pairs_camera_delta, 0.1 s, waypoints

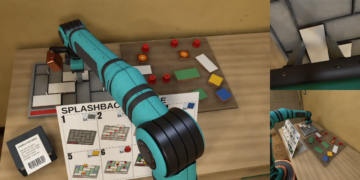R -232 -66 1082, -7 59 81, 15 80 -58, 49. Base. Camera 884, 6 -59 -81

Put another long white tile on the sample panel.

position x=+0 y=+1 z=+0 rotation rx=-0.1 ry=-0.2 rz=+0.0 grip=+14 | base forward=+0 left=+0 turn_left=+0.0
